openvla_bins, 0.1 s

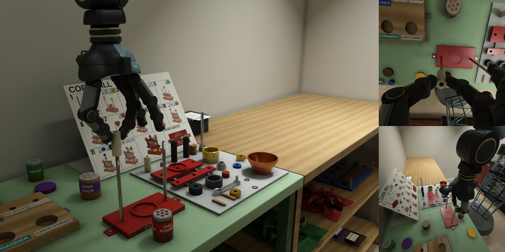R -153 10 706, 3 96 28, 69 -22 69, 13, tips 0 -20 175, 30 95 176, 0 16 178, -30 95 176. Camera 431, -1 -96 -28

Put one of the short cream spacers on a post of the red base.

128 130 128 128 128 128 0 128 128 128 128 128 128 128 128 128 128 128 128
